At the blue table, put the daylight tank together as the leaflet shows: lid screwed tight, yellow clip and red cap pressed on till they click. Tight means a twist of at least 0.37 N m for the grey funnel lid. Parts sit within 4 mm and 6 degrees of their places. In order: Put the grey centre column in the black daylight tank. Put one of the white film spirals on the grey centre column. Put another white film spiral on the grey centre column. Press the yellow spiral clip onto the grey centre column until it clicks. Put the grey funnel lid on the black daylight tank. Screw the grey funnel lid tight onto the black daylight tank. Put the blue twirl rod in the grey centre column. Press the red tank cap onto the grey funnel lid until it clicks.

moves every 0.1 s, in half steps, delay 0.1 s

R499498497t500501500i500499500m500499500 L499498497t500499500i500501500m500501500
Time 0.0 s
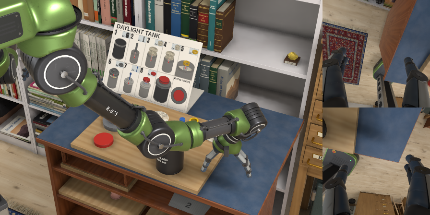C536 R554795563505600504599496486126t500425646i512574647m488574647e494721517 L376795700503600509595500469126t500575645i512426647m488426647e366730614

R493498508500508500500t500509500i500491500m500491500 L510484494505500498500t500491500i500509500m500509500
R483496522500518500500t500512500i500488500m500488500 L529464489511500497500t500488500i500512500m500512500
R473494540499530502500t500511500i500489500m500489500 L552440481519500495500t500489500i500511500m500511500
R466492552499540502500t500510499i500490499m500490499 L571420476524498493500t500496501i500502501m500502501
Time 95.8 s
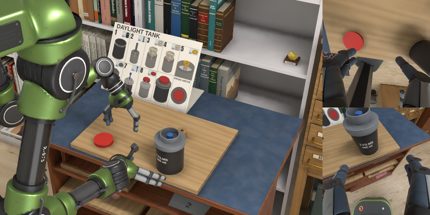C536 R487798566557561555570500428126t500425645i512574646m488574647e420735457 L461798626499600500592501462090t500554646i512447647m488447647e378744578

L398566551503478499500
L421570538502482501500
L450568525502488501500
L475550511
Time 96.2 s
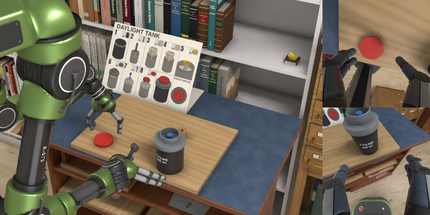C536 R487798566557561555569500428126t500425645i512574646m488574647e420735457 L446809633500600500596500472090t500554646i512447647m488447647e372744574

hold
L497508501
hold
hold
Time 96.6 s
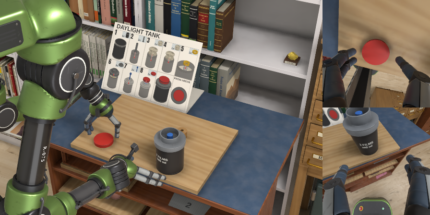C536 R487798566557561555569500428126t500425645i512574646m488574647e420735457 L445813634499600500596501473090t500554646i512447647m488447647e372744574

hold
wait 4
L501514498
L499528497
L499540497
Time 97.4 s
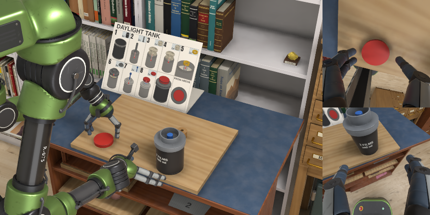C536 R487798566557561555569500428126t500425645i512574646m488574647e420735457 L446815634499600500596501473090t500554646i512447647m488447647e372744574

L497540498
L498528499
hold
L499504497
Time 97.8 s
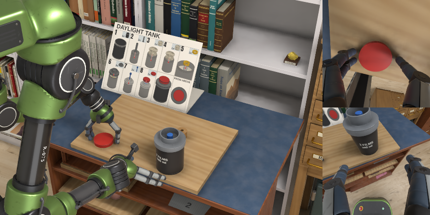C536 R487798566557561555569500428126t500425645i512574646m488574647e420735457 L445820634499600500596501473090t500554646i512447647m488447647e373744575

hold
hold
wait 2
Lt500496500i500504500m500504500
Li500505500m500505500
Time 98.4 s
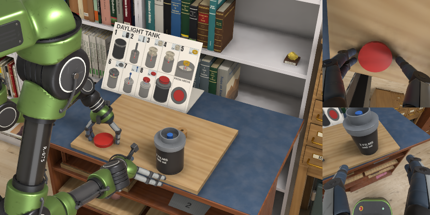C536 R487798566557561555569500428126t500425645i512574646m488574647e420735457 L446820633499600500596501473089t500554646i512448647m488448647e373744575

Lt500495500i500505500
Lt500495500i500505500m500505500
Lt500495500i500505500m500505500
Lt500495500i500505500m500505500
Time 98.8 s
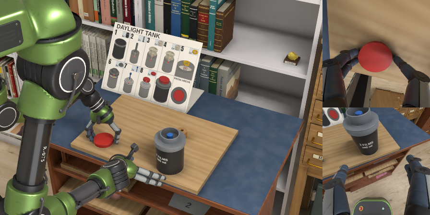C536 R487798566557561555569500428126t500425645i512574646m488574647e420735457 L445820633499600500596501473077t500547646i512454647m488454647e373744575

Lt500495500i500505500m500505500
Lt500495500i500505500m500505500
Lt500501500i500501500m500505500
Lt500493500i500505500m500505500
Lt500485498i500511499m500510499
Lt500477496i500516498m500515498
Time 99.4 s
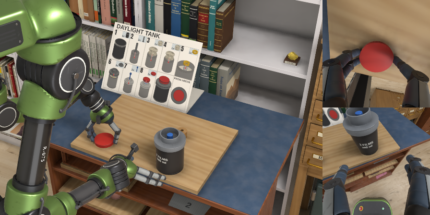C536 R487798566557561555569500428126t500425645i512574646m488574647e420735457 L445820633499600500596501473070t500545646i512458647m488458647e373744575

L500494500
L500470500t500479497i500518498m500518498
L500440500
L499406497
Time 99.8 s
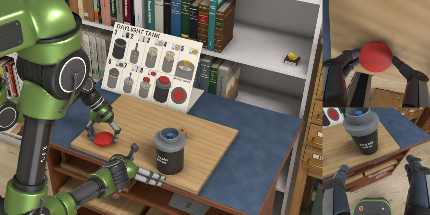C536 R487798566557561555569500428126t500425645i512574646m488574647e420735457 L446818634499600500596501473068t500542645i512458647m488457647e373744575

L503386495
L518378487500504500500
L538384478500510500500
L565404465499516502500
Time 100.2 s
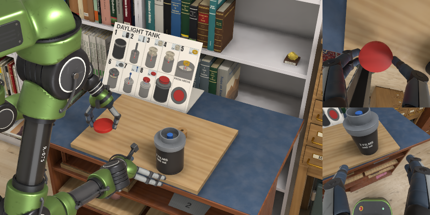C536 R487798566557561555569500428126t500425645i512574646m488574647e420735457 L448797632500600501596500471068t500542645i512458647m488457647e372744574

L585426454499520502500
L601446446499524502500
L608456441498524499500
L609460440498526499500
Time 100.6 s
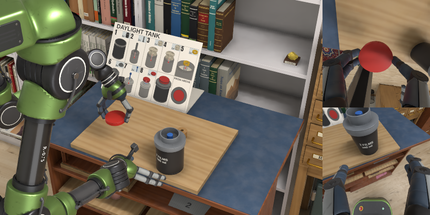C536 R487798566557561555569500428126t500425645i512574646m488574647e420735457 L462787625499600501592501461068t500542645i512458647m488457647e377744578

L609462440498524499500
L609460440499526497500
L609462440499526497500
L609462440498526499500
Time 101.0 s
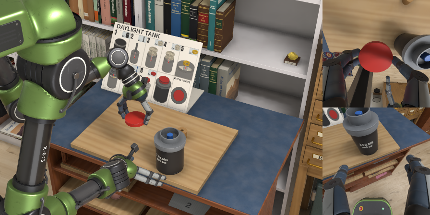C536 R488798566557561555569500428126t500425645i512574646m488574647e420735457 L483780614499600501584501446068t500542645i512458647m488457647e393741584

L609462440500524500500
L609462440500524500500
L607468440501524498500
L584494453499520497500
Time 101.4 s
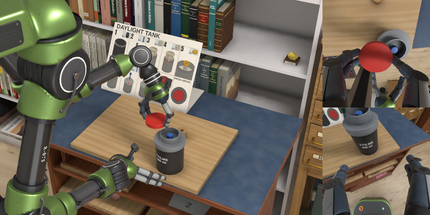C536 R488798566557561555569500428126t500425645i512574646m488574647e420735457 L501774604499600501576502435068t500542645i512458647m488457647e409735586

L555520467499514497500
L525528484
hold
hold
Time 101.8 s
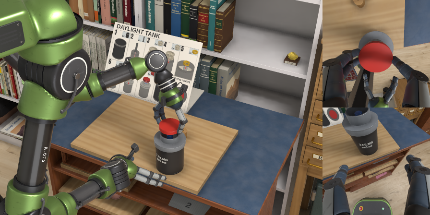C536 R488798566557561555569500428126t500425645i512574646m488574647e420735457 L509777600499600501572501430068t500542645i512458647m488457647e414732586

hold
hold
hold
L496506495506500494500t500471494i500525496m500525496
L492512493510500490500t500469493i500526495m500527495
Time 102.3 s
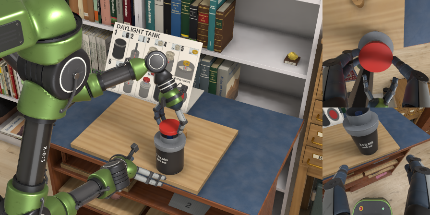C536 R488798566557561555569500428126t500425645i512574646m488574647e420735457 L509778600500600501572501430068t500542645i512458647m488457647e414732586

L489518491515500485500i500527495
L489518491516500484500
L492518493513500489500
L497516498
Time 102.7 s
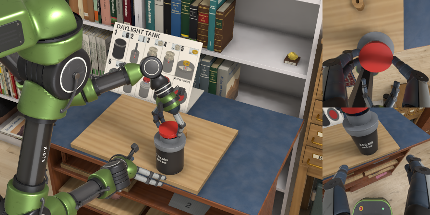C536 R488798566557561555569500428126t500425645i512574646m488574647e420735457 L508781599508599509572500430067t500542645i512458647m488458647e408736583

L503510504
L507506508497500501500
L508504511488500509500
L507504508480500519500
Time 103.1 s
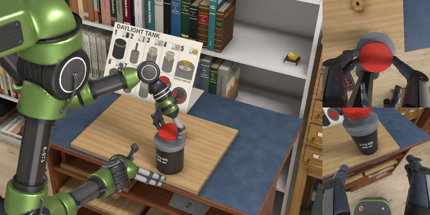C536 R488798566557561555569500428126t500425645i512574646m488574647e420735457 L509783599508599510572501430067t500542645i512458647m488458647e409735583

L503506504481500517500
L498508499
L495512497
L495518497
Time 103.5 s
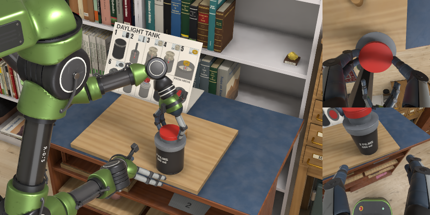C536 R488798566557561555569500428126t500425645i512574646m488574647e420735457 L509784600500600501572501430067t500542645i512458647m488458647e414733586

L497522498500500500500
L498524499
hold
L498522499
